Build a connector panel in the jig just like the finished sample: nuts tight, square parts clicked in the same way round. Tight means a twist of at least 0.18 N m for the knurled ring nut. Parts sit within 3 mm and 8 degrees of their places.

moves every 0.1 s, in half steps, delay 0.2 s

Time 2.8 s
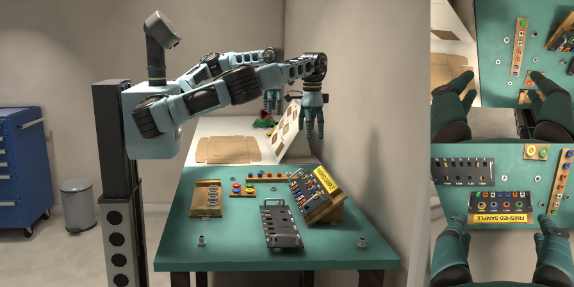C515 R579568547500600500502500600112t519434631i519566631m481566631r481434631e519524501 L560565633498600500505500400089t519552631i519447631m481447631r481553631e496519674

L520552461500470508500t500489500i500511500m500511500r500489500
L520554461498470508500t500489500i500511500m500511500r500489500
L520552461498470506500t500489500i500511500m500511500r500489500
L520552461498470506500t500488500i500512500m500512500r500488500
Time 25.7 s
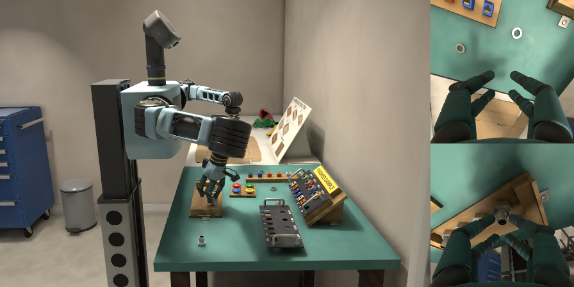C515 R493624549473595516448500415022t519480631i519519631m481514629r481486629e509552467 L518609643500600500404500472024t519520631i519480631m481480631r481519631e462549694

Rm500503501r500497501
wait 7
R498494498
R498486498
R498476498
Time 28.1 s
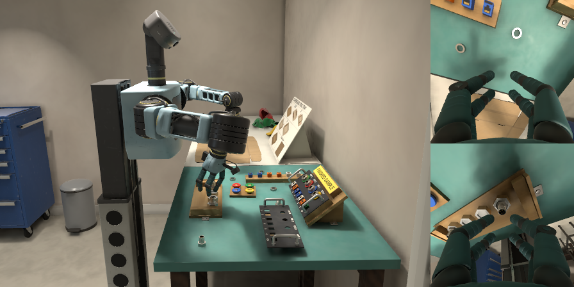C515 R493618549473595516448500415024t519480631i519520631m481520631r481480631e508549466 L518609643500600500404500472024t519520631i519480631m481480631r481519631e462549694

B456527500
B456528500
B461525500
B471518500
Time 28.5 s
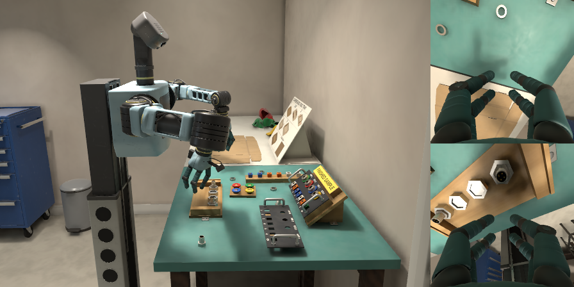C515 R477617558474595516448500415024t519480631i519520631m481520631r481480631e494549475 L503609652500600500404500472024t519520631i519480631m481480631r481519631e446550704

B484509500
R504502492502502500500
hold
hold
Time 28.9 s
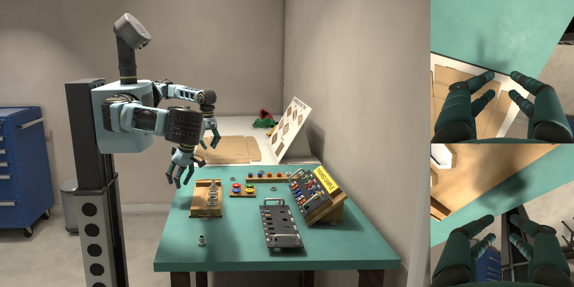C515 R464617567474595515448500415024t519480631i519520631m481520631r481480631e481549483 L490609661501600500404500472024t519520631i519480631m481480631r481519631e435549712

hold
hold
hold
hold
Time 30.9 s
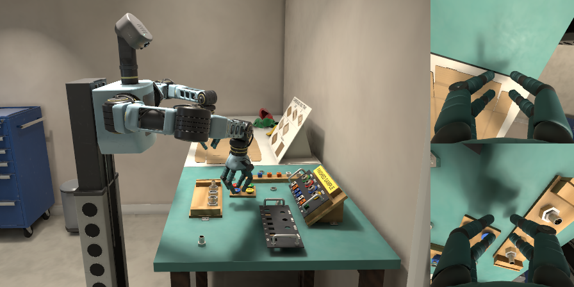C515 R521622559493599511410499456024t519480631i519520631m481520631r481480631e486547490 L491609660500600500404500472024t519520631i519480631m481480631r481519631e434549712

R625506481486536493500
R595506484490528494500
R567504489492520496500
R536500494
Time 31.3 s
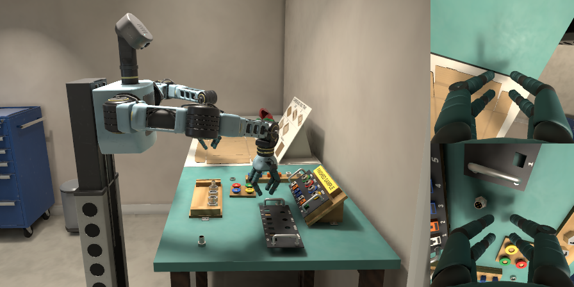C515 R545623556498600504402498479024t519480631i519520631m481520631r481480631e492549503 L491609660500600500404500472024t519520631i519480631m481480631r481519631e434549712

R516500497498506496500
hold
hold
hold
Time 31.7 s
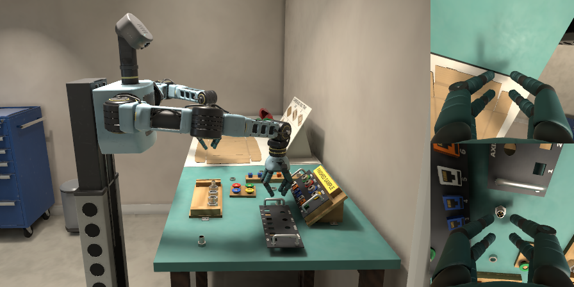C515 R553624555499600500401499487024t519480631i519520631m481520631r481480631e494551509 L491609661500600500404500472024t519520631i519480631m481480631r481519631e434549712

R500506498
R502514500
R502524500
R502530500
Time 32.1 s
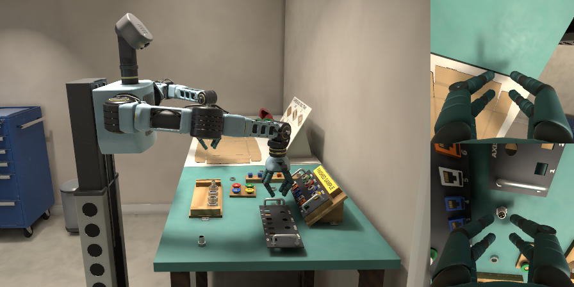C515 R554624555500600500401500488024t519480631i519520631m481520631r481480631e494551509 L491609660500600500404500472024t519520631i519480631m481480631r481519631e434549712

R502528498
R500522498t500505500i500495500m500495500r500505500
R498512498
Rt500505500i500495500m500495500r500505500
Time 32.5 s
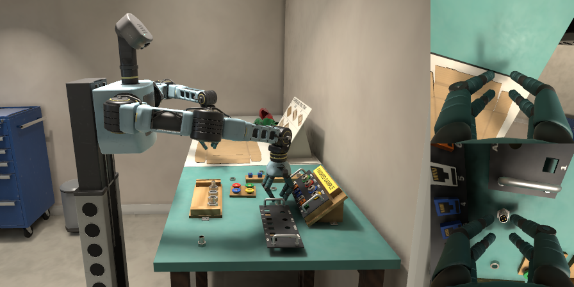C515 R554629555500600500401500488024t519480631i519520631m481520631r481480631e494554511 L491609661500600500404500472024t519520631i519480631m481480631r481519631e434549712

Rt500505500i500495500m500495500r500505500
R498500498t500501500i500499500m500498500r500502500
Rt500504498i500493497m500493497r500507497
Rt500509496i500486494m500487494r500513494
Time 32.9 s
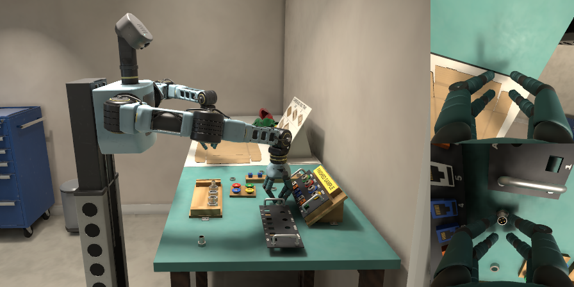C515 R554630555500600500401500488013t519486631i519515631m481514631r481486631e494555512 L491609660500600500404500472024t519520631i519480631m481480631r481519631e434549712

Rt500512494i500481491m500482491r500518491
R498496498t500511495m500486493r500514493
R496488500500506500500t500511496i500482492m500489495r500511495e502490502
R492474502500514500500e502480498
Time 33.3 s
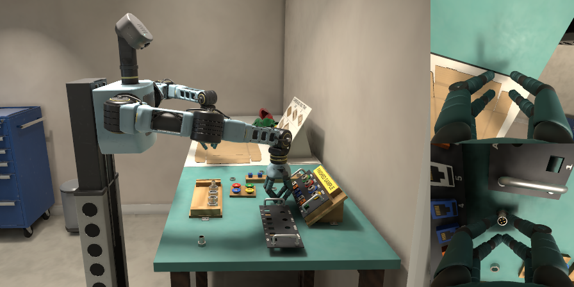C515 R554630555500600500401500488010t519487630i519513630m481506628r481494628e494555512 L491609661500600500404500472024t519520631i519480631m481480631r481519631e434549712

R486460505500530500500
R480450507500546500500
R472452511500566500500
R465458513500582500500
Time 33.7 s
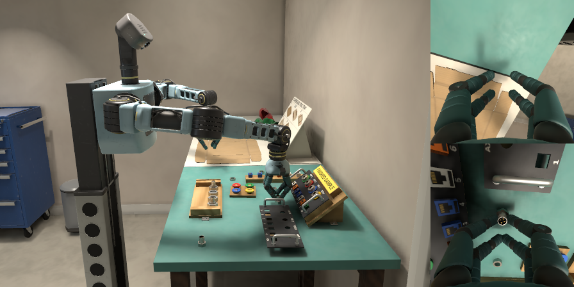C515 R553626556500600500400500498010t519487630i519513630m481506628r481494628e494552511 L491609661500600500404500472024t519520631i519480631m481480631r481519631e434549712

R461472512500594500500e497478482
R457484512500600502500e495480488
R456494510500604502500e497482488
R454498510500604502500
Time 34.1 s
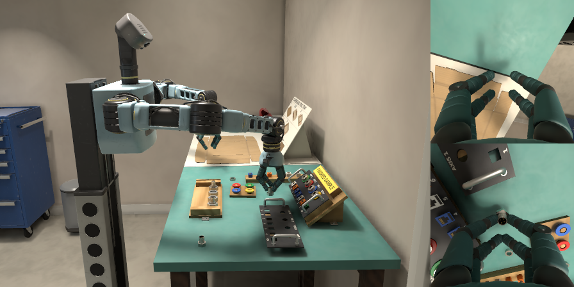C515 R548620558501600500409501542010t519487630i519513630m481506628r481494628e493548507 L491609660500600500404500472024t519520631i519480631m481480631r481519631e434549712

R452500506500606500500
R450498506502606500500
R448498504502606500500
R446500504502604502500e493488482
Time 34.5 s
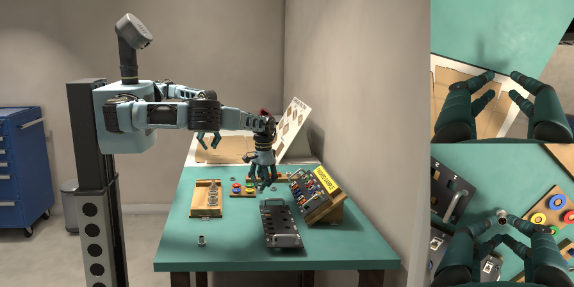C515 R541620560501600500448501586010t519487630i519513630m481506628r481494628e492545504 L491609661500600500404500472024t519520631i519480631m481480631r481519631e434549712

R444500504500604502500
R442500504500604502500
R438498503500604502500
R436498505500604500500e491486482
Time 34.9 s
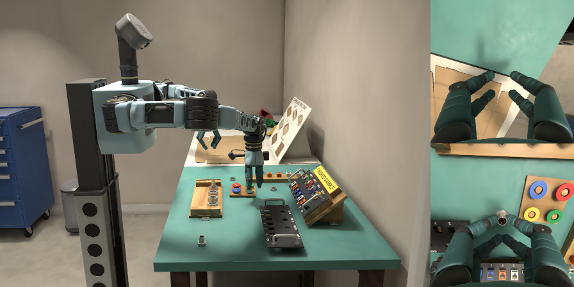C515 R532620560501600500505500600010t519487630i519513630m481506628r481494628e491543500 L491609660500600500404500472024t519520631i519480631m481480631r481519631e434549712

R434498505502606500500e491488482
R432500507502606500500e493490486
R430500509502606502500e493492486
R428500509500604502500e494494490
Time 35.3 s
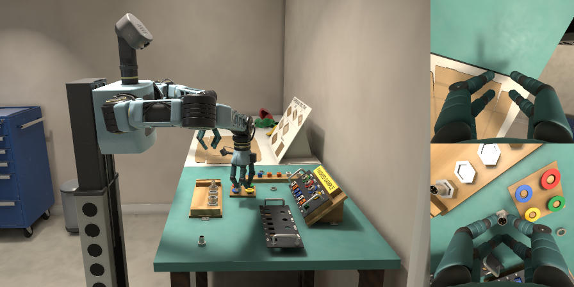C515 R522620562501600500560500580010t519487630i519513630m481506628r481494628e489541497 L491609660500600500404500472024t519520631i519480631m481480631r481519631e434549712

R425498513500604502500e496494494
R425498515500604500500e498492498
R425498517500606500500e500496500
R427500519502604500500e502494506
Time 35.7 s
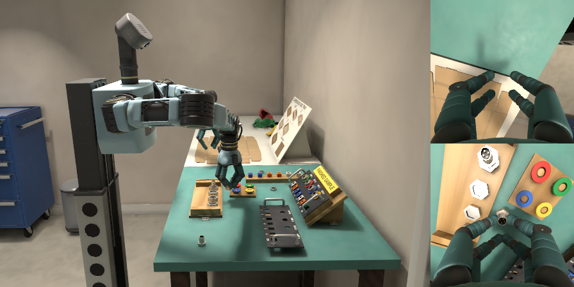C515 R511620564500600500594500534010t519487630i519513630m481506628r481494628e488540495 L491609660500600500404500472024t519520631i519480631m481480631r481519631e434549712

R433502519502594502500
R441504518502582502500
R455506514500562502500
R468508511500544500500
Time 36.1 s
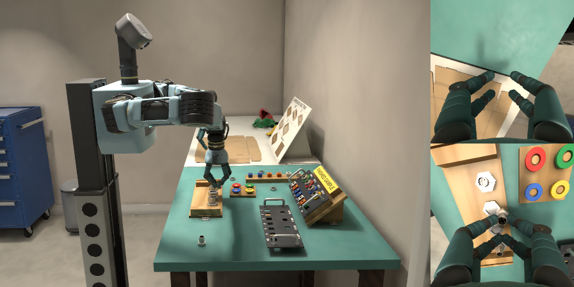C515 R500620567501600500598499478010t519487630i519513630m481506628r481494628e488539495 L491609660500600500404500472024t519520631i519480631m481480631r481519631e434549712

R482510505500524500500
R490512502
R494510500
R498508498
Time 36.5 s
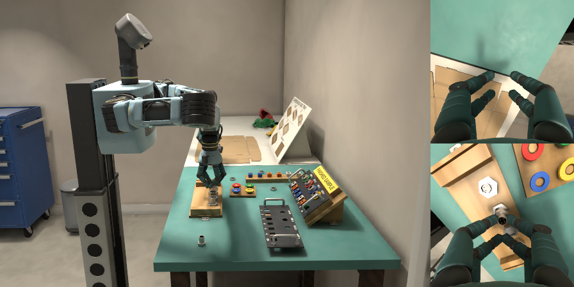C515 R495621569500600500589500455010t519487630i519513630m481506628r481494628e489540497 L491609661500600500404500472024t519520631i519480631m481480631r481519631e434549712

R498504498
hold
hold
hold
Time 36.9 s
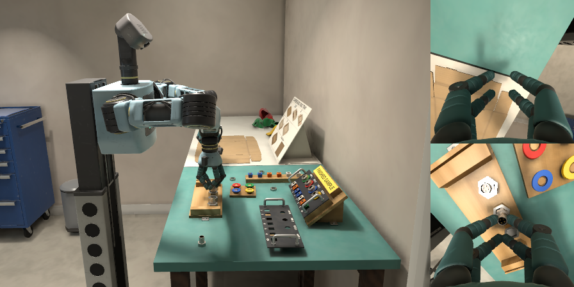C515 R495623569500600500589500455010t519487630i519513630m481506628r481494628e489541497 L491609660500600500404500472024t519520631i519480631m481480631r481519631e434549712

R498502498500496500500
R498506498500492500500
R498510498500490500500
R498514498500490500500
R498512498500492500500
R498510498t500508497i500486494m500492496r500508496
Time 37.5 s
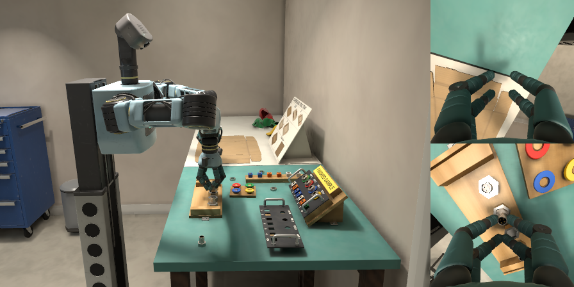C515 R495624569500600500591500458010t519487630i519513630m481506628r481494628e490541498 L491609661500600500404500472024t519520631i519480631m481480631r481519631e434549712

Rt500503499i500495498m500497499r500503499
Rt500499500i500501500m500501500r500499500
Rt500497500i500503500m500503500r500497500
Rt500495500i500505500m500505500r500495500
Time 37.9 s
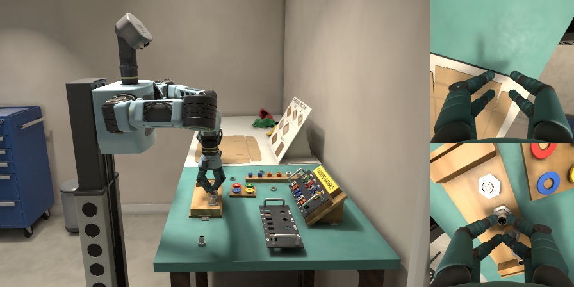C515 R495625569500600500592500461010t519487630i519513630m481506628r481494628e490542498 L491609661500600500404500472024t519520631i519480631m481480631r481519631e434549712

hold
Rt500498500i500502500m500506501r500494501
Rt500499501i500501501m500507502r500493502
Rt500499501i500501501m500507502r500493502
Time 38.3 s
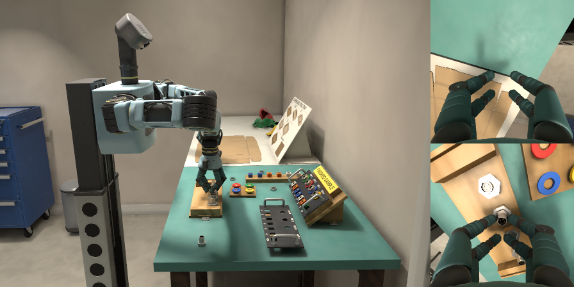C515 R495626569500600500592500461019t519482630i519518630m481510628r481490628e490542498 L491609661500600500404500472024t519520631i519480631m481480631r481519631e434549712

Rt500498501m500506502r500494502
Ri500501500m500504501r500496501
Rt500499500
hold
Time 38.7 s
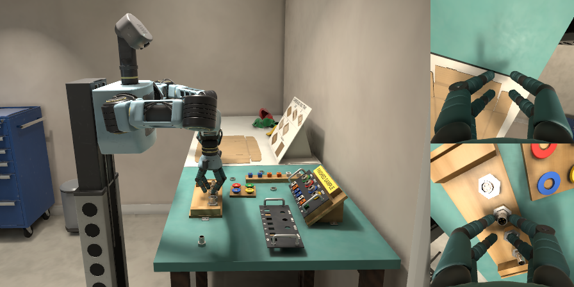C515 R495625569500600500592500461022t519481631i519519631m481517630r481483630e490542498 L491609661500600500404500472024t519520631i519480631m481480631r481519631e434549712

Rm500501500r500499500
hold
R498496498
R498490498
R498480494
R497470488
R493464468500502500500e481476467
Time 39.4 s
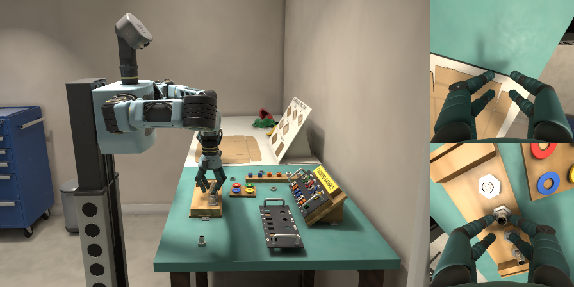C515 R495625569500600500592500461023t519480631i519520631m481520631r481480631e490542498 L491609661500600500404500472024t519520631i519480631m481480631r481519631e434549712

R490466442e466476443
R490476409500506500500e446482414
R487490381500506500500e424494397
R484502361500508500500e401504384
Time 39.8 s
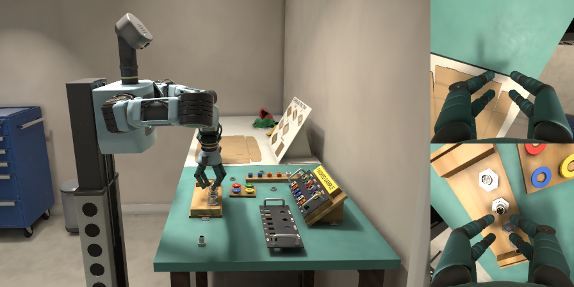C515 R494620564500600500592500460023t519480631i519520631m481520631r481480631e487539493 L491609661500600500404500472024t519520631i519480631m481480631r481519631e434549712

R480508351500508500500
R480510349500510500500
R478512349498510500500
R480512347498510502500
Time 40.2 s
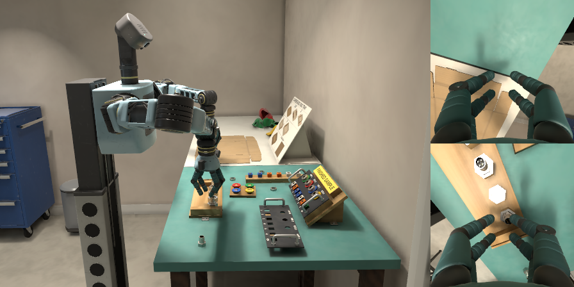C515 R492619544500600501590500457023t519480631i519520631m481520631r481480631e472538474 L491609660500600500404500472024t519520631i519480631m481480631r481519631e434549712

R478514345498508502500
R481514343498508502500
R479514343496508500500
R480512351496510500500
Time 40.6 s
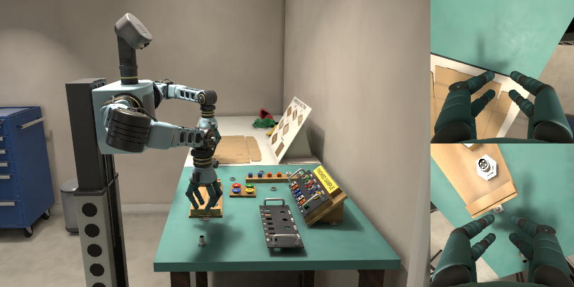C515 R490621519500600502588500452023t519480631i519520631m481520631r481480631e446545459 L491609660500600500404500472024t519520631i519480631m481480631r481519631e434549712

R480510363
R485508387496506502500
R488506415496506502500
R492504446
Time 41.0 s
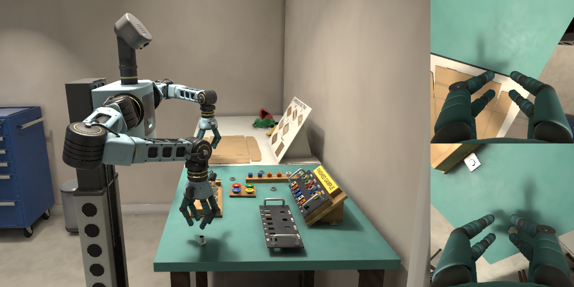C515 R487623495501600502585500448023t519480631i519520631m481520631r481480631e422552457 L491609660500600500404500472024t519520631i519480631m481480631r481519631e435549712

R495502470498502500500
hold
hold
hold
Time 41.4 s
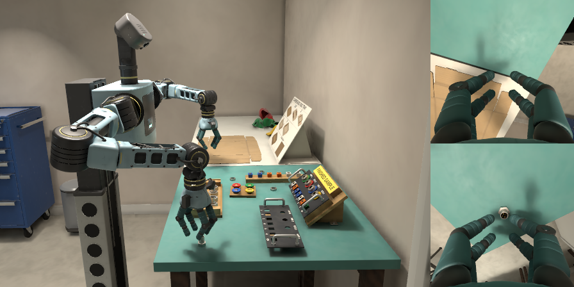C515 R486624484500600501584500446023t519480631i519520631m481520631r481480631e416553458 L491609660500600500404500472024t519520631i519480631m481480631r481519631e435549712

hold
R498508500
R500516498
R500526498
R500532498
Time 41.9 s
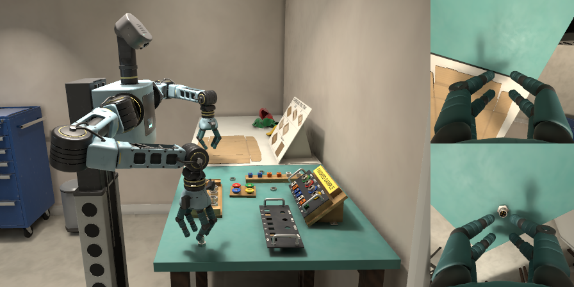C515 R486624484500600500584500446023t519480631i519520631m481520631r481480631e415553458 L491609660500600500404500472024t519520631i519480631m481480631r481519631e435549712

R500528498
R498520500t500505500i500495500m500496500r500504500
R498512500
Rt500505500i500495500m500496500r500504500
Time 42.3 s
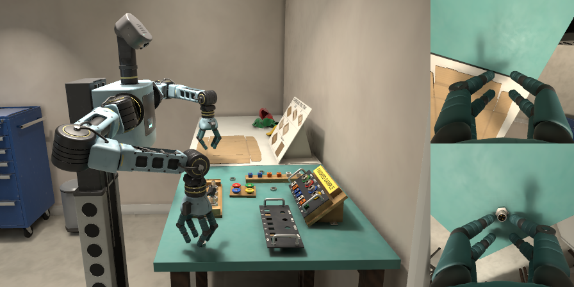C515 R486629483500600500584500446023t519480631i519520631m481520631r481480631e417553458 L491609660500600500404500472024t519520631i519480631m481480631r481519631e435549712

Rt500505500i500495500m500496500r500504500
Ri500496500m500496500r500504500
Rt500501499i500499499m500499500r500501500
Rt500505498i500492497m500494498r500506498
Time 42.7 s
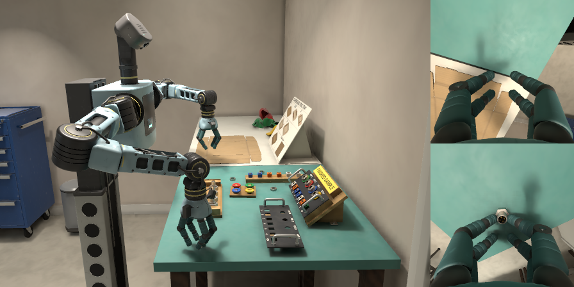C515 R486630483500600500584500446013t519485631i519515631m481516631r481484631e418553457 L491609660500600500404500472024t519520631i519480631m481480631r481519631e435549712

Rt500510495i500484493m500488494r500512494
R498496500t500513494i500480491m500483492r500517492
R498486504m500487494r500513494
R498472508500502500500t500512495i500480491
